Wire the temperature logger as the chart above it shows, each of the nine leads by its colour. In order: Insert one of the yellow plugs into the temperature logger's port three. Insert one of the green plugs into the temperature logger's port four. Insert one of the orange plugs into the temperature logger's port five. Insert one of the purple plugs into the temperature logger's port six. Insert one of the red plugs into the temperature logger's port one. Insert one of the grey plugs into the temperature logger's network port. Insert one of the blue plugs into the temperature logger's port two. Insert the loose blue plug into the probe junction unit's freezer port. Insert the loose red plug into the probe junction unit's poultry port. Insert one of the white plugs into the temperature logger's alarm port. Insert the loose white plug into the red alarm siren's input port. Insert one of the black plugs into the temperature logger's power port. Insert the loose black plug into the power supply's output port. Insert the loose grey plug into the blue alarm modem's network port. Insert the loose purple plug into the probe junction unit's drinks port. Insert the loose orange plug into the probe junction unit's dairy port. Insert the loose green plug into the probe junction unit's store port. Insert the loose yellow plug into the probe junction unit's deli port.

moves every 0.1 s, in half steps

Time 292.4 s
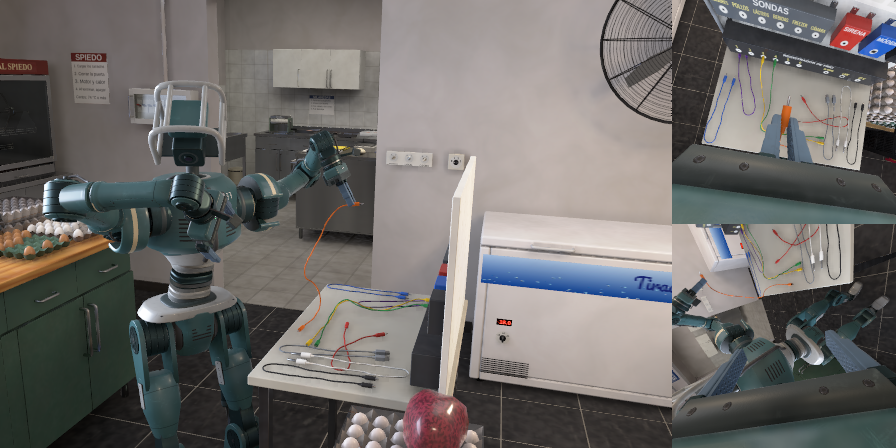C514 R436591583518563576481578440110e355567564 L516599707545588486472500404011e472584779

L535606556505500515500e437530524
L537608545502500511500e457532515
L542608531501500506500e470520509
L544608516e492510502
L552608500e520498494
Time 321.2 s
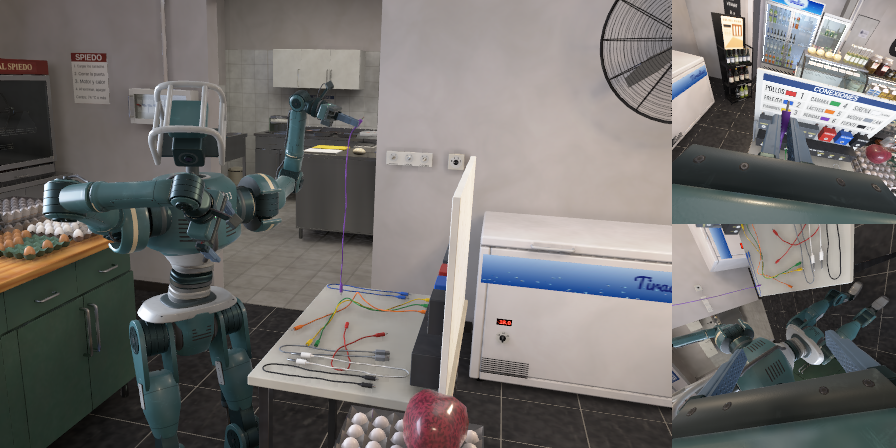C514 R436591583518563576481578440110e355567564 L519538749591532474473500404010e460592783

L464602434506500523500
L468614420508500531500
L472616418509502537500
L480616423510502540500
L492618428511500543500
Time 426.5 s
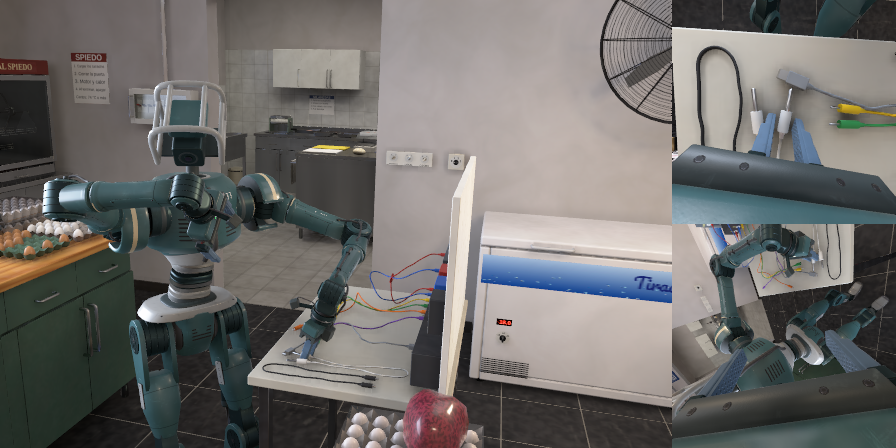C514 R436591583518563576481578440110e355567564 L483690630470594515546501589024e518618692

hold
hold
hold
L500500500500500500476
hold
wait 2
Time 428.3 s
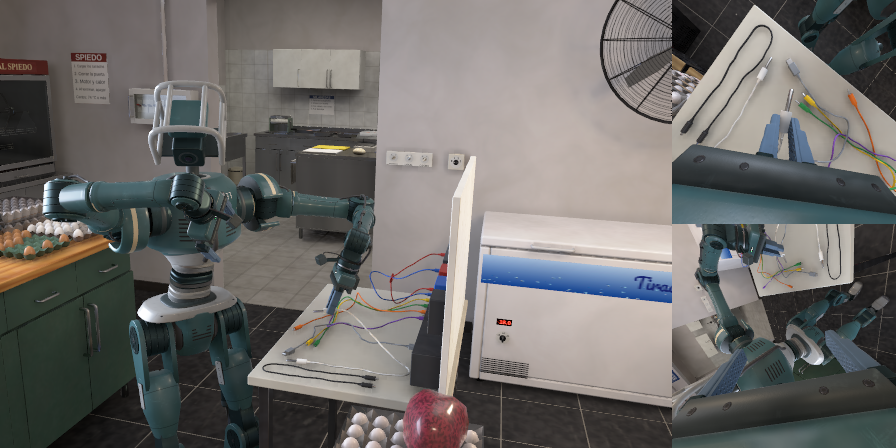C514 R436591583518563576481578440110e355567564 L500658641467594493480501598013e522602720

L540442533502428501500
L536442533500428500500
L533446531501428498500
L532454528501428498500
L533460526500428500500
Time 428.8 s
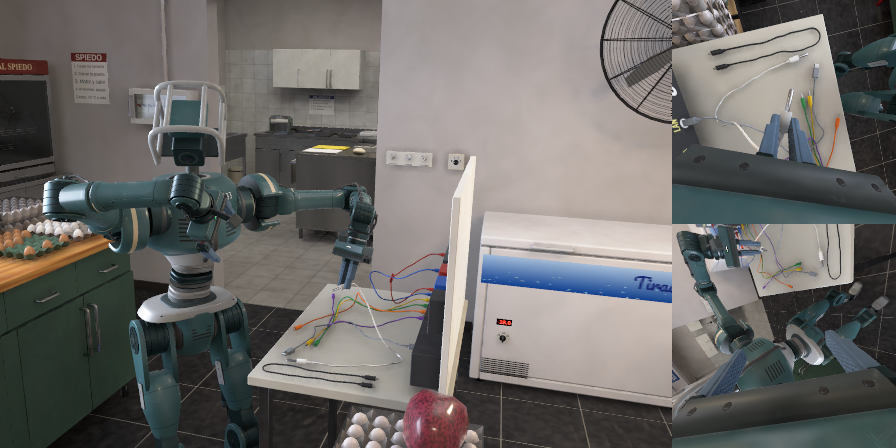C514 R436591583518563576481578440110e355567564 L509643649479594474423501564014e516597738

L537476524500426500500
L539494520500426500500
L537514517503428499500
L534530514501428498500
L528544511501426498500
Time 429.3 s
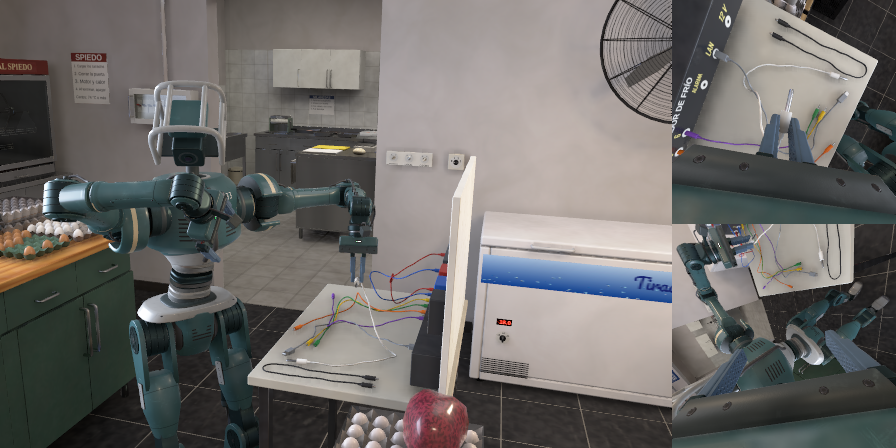C514 R436591583518563576481578440110e355567564 L519643654500594467400501502014e512596747

L526550507500426500500
L525554502500426500500
L527556498501428498500
L532558494499428497500
L538562493498426499500e522512459
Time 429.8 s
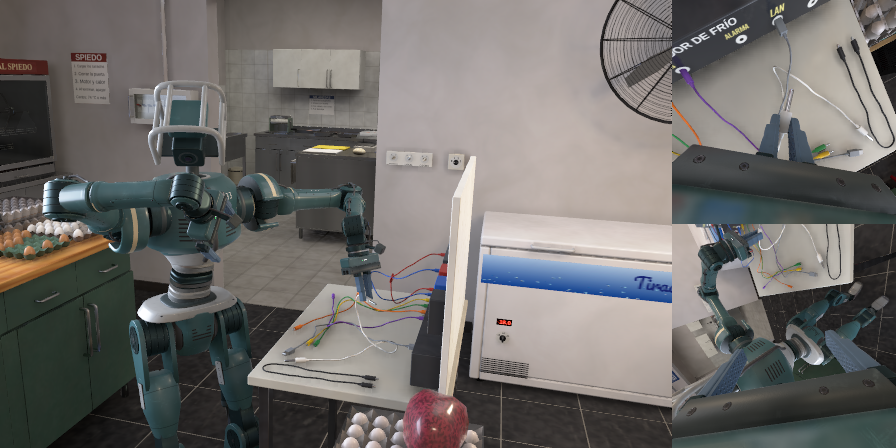C514 R436591583518563576481578440110e355567564 L527658654521594474421501439014e514599744

L549566486498426499500
L562564481501428498500
L579566477501438498500
L590560475498452499500
L578544479498474499500
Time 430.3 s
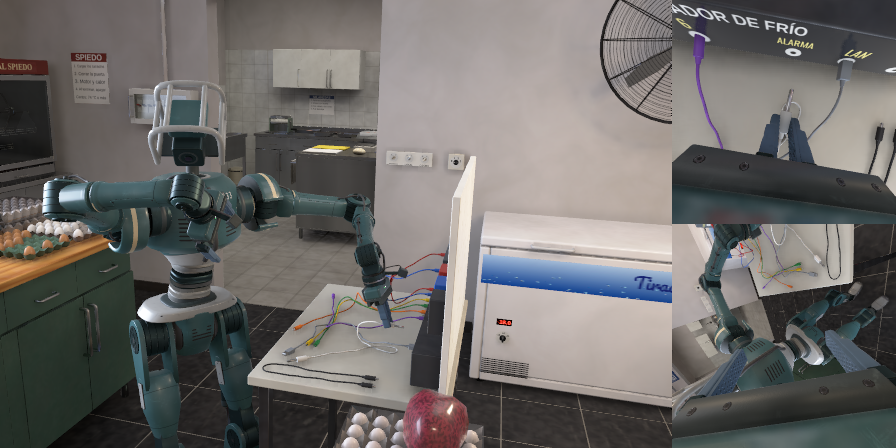C514 R436591583518563576481578440110e355567564 L545675649532594490468501405014e520605727

L555524485
L529510492
L512502496500500500500
L503500499
hold
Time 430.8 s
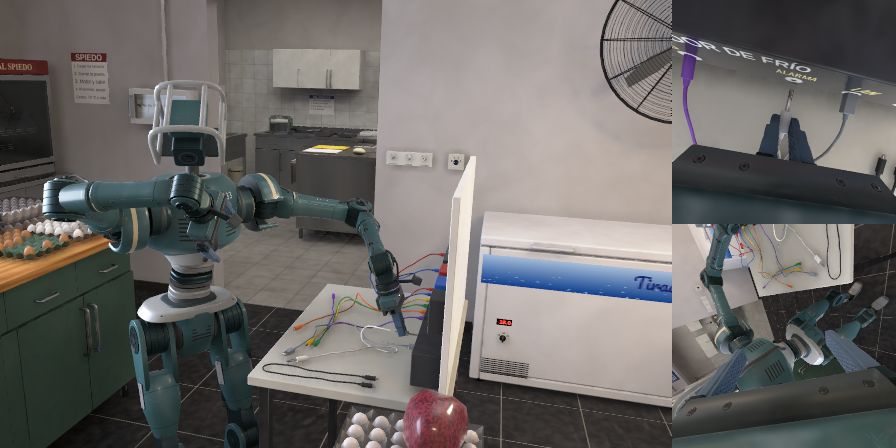C514 R436591583518563576481578440110e355567564 L553679647533594491472501404014e520607723

hold
L503500499
L507500497498500499500
L510500495
L512502496499498497500
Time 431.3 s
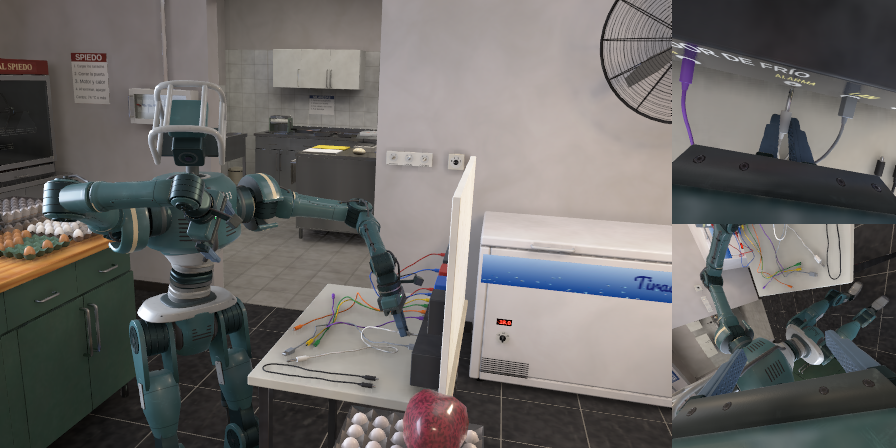C514 R436591583518563576481578440110e355567564 L554679646533594491472500404014e520607723

L512502496
L510500495
L510500495
L511500498
L512498496e503494492
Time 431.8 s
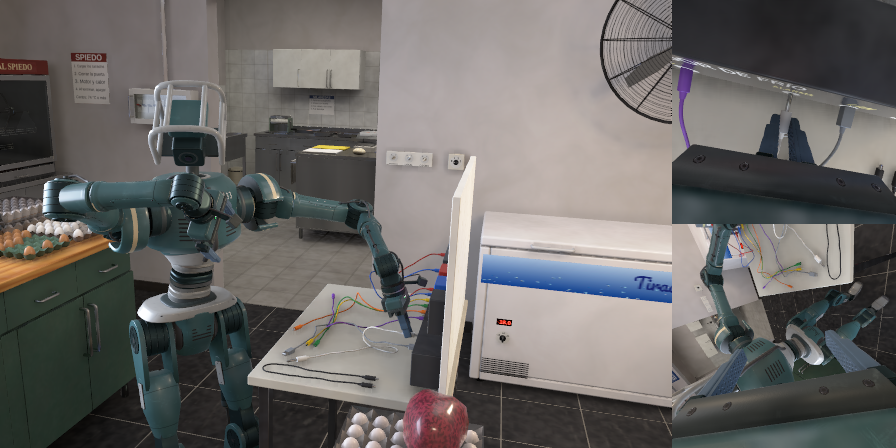C514 R436591583518563576481578440110e355567564 L557679645534594491473501404014e521608721

L512498496
L512498496
L512498496
L515498495
L518500495
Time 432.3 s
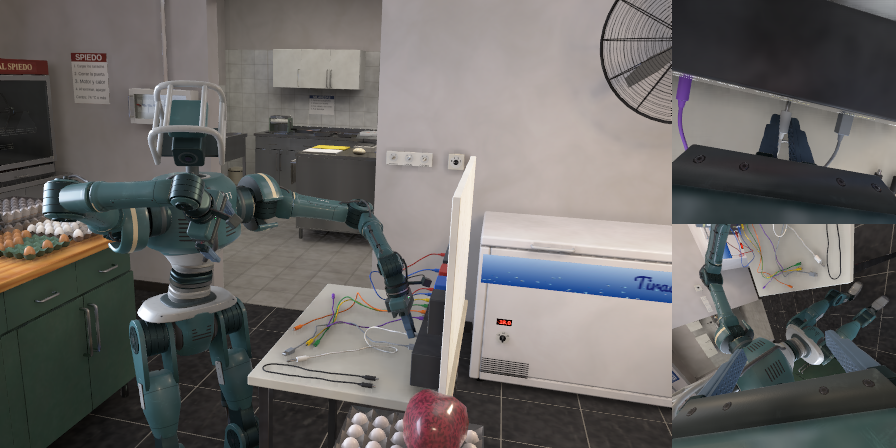C514 R436591583518563576481578440110e355567564 L559679645533594491473501404014e521607719

L515498495
L518498495
L522500492498500496500
L524500492497500493500
L524498492497502493500
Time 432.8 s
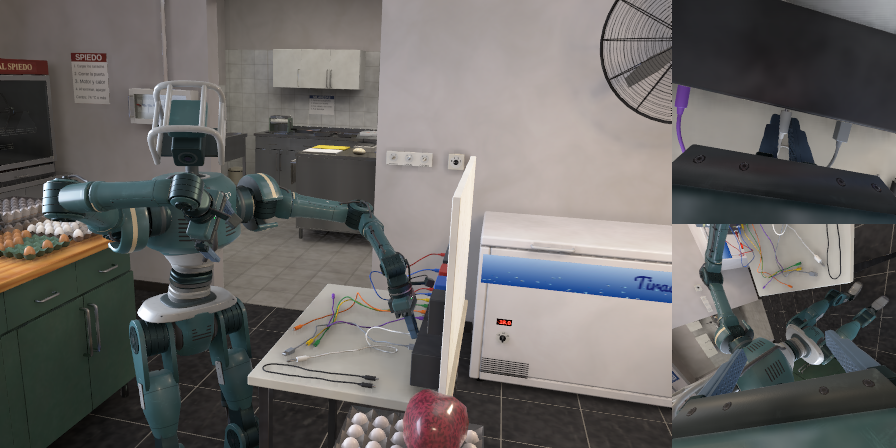C514 R435591584518563576481578440110e355567564 L562679644534594491473501404013e521607718

L523498494497502493500
L524498492497500493500
L524498492497500491500
L527498491
L524498492495500492500
L519498493496500495500
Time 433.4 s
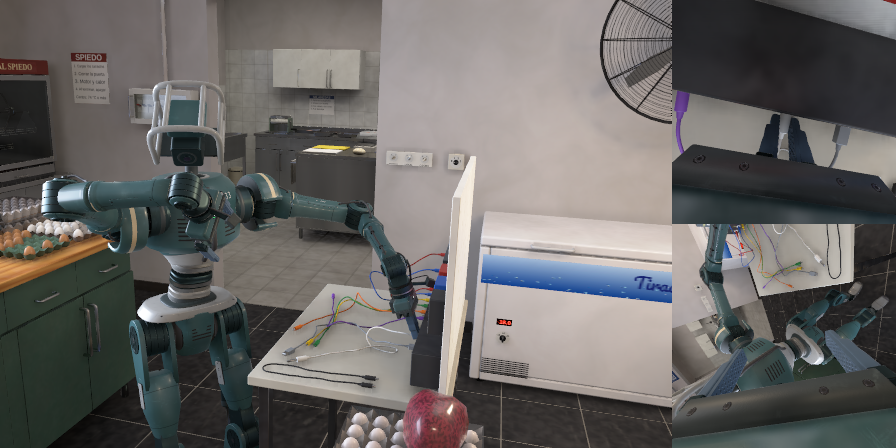C514 R435591584518563576481578440110e355567564 L563679644535593491472501404013e521608717

L513498494497500498500
L509498497498500499500
L504498498498500499500
hold
hold
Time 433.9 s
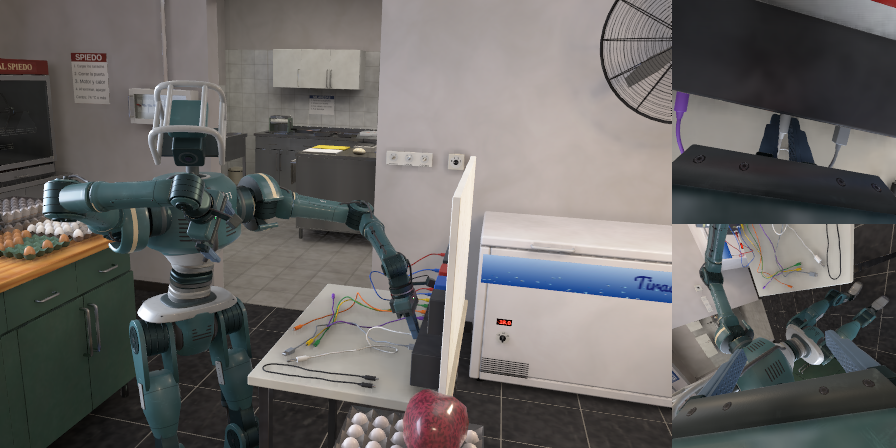C514 R436591583518563576481578440110e355567564 L563679644534594491472501404013e521608718

L500500500500500500500
hold
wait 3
L500500500500500500511
hold
hold
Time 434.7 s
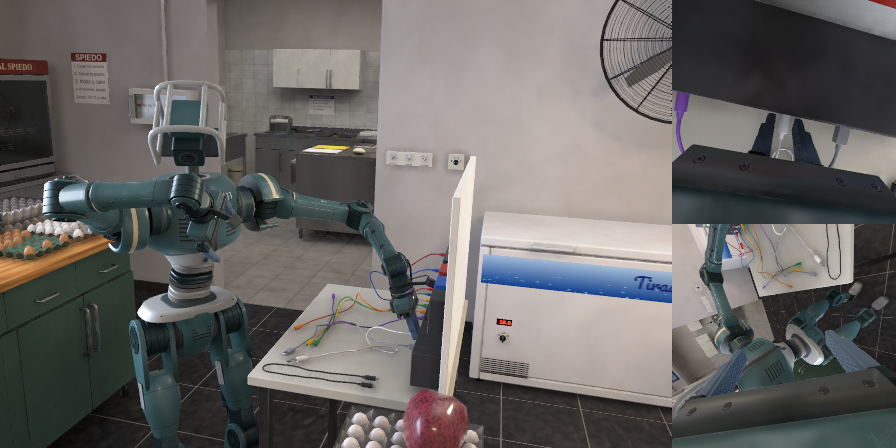C514 R436591583518563576481578440110e355567564 L563679644534594491472501404024e521608718

hold
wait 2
L490482501
L473466502498506499500
L442460501498526499500
L416466501500548500500
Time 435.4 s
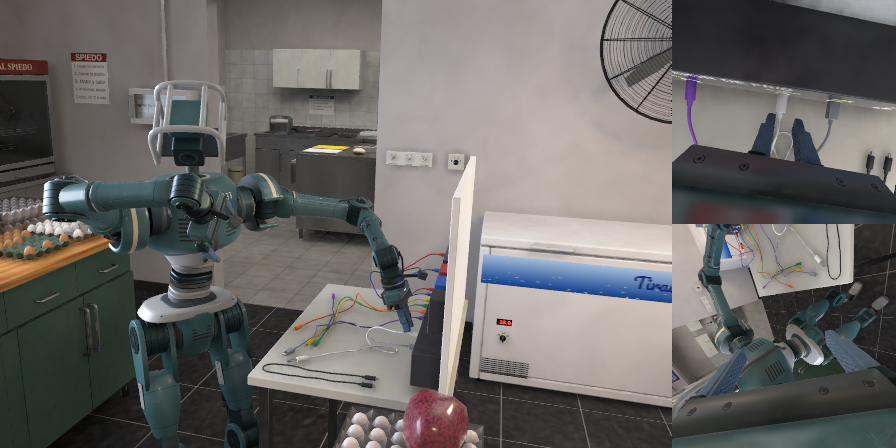C514 R436591583518563576481578440110e355567564 L554673644533593486460501408024e521605722

L406476499501564503500
L410490499501568503500
L416498498501570503500
L423500498500570500500
L426500497499570502500
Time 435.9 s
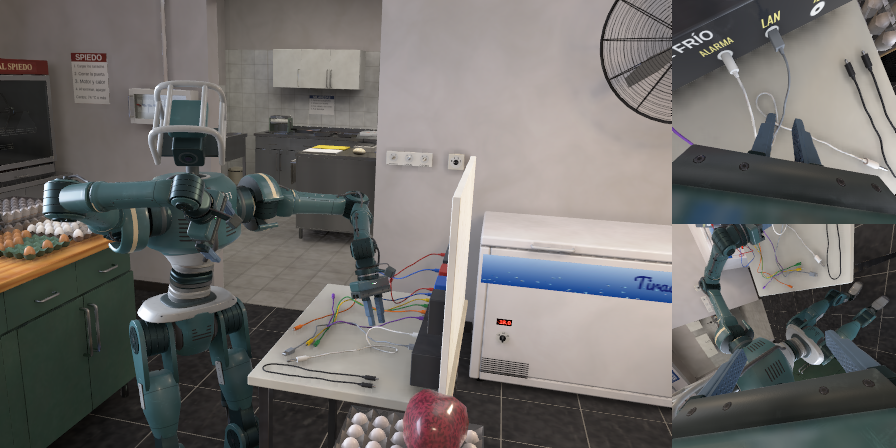C514 R436591583518563576481578440110e355567564 L531670644519593470414501449024e518603734

L427500498501568503500
L430500498501570503500
L433500497500568500500
L433500497500568500500e501494498
L431500496502570501500
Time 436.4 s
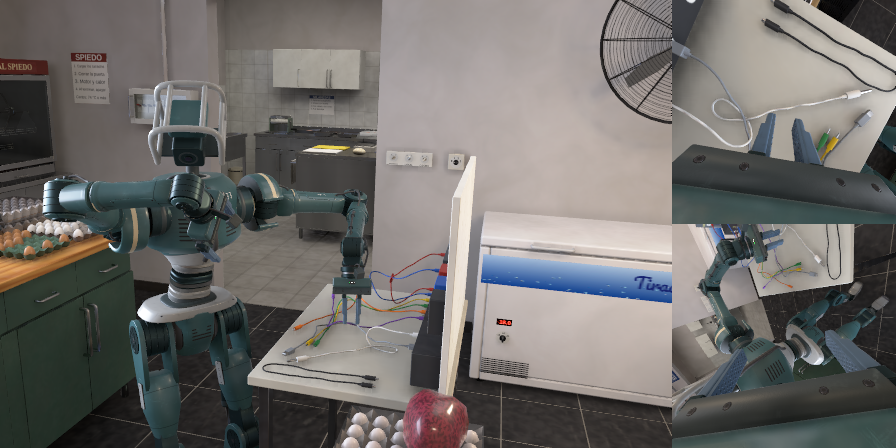C514 R436591583518563576481578440110e355567564 L513670643497594465401501510024e517602737

L431498493501570503500
L431500493499570502500
L429502485500570500500
L428504475500568500500
L429508462502568501500e519512422
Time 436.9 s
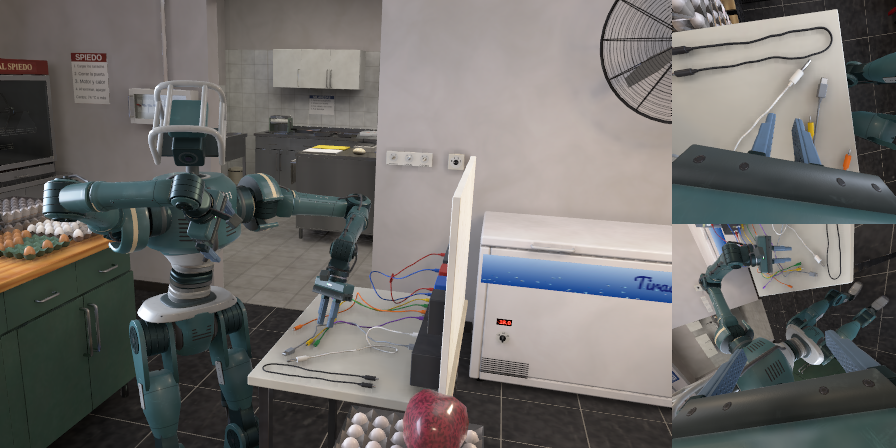C514 R436591583518563576481578440110e355567564 L493671639477594474427501568024e519604728

L433516450502568501500
L441536440500562500500
L450556441500550500500
L470558462500528500500
L486548484
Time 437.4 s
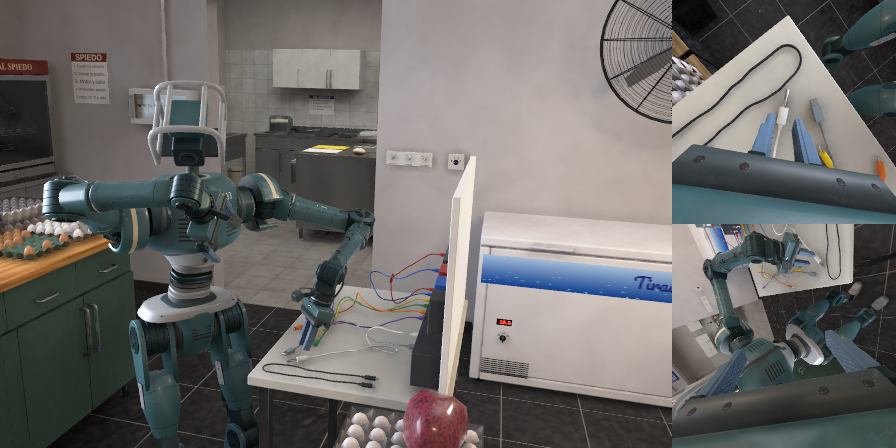C514 R436591583518563576481578440110e355567564 L481682626468594487462500592024e521612704

L497528498
L500510500
L501502498
hold
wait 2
L500502500
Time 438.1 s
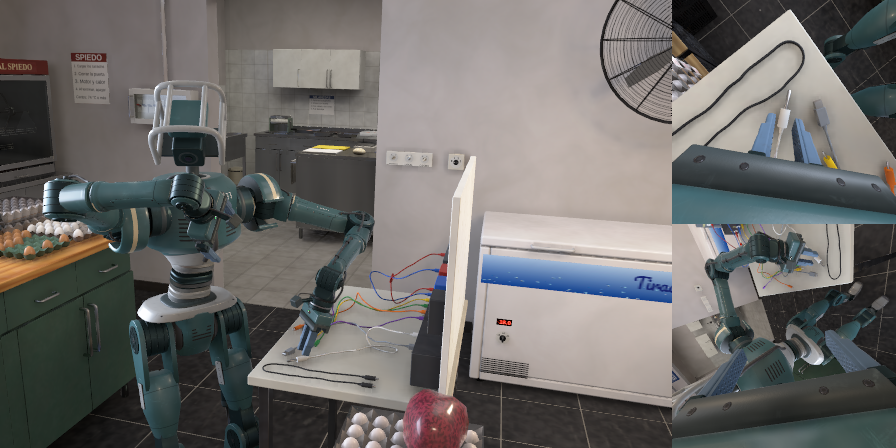C514 R436591583518563576481578440110e355567564 L480685626469594486461500592024e521613703

L500508500
L500512500
L500512500
L500510500
L500512500
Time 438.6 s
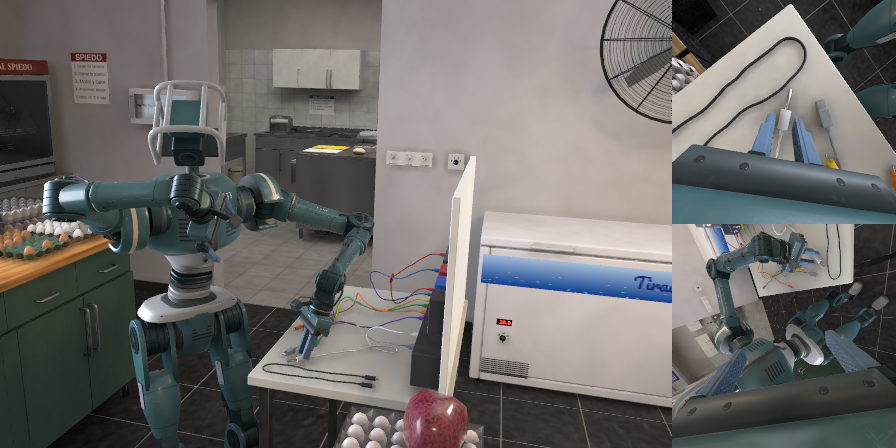C514 R436591583518563576481578440110e355567564 L480687626469594486461500592024e520615703

L500512500
L500512500
L500512500
L500512500
L500512500
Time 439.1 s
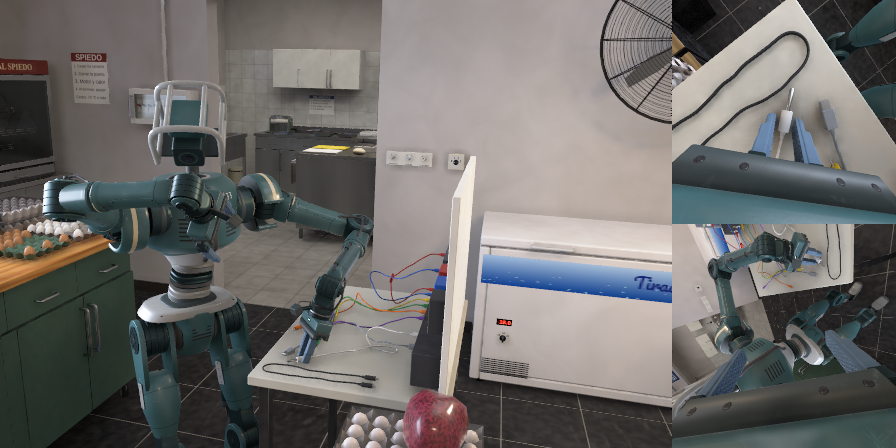C514 R436591583518563576481578440110e355567564 L480690626469594486461500592024e520616702

L500500500
hold
hold
hold
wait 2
L500500500500500500476
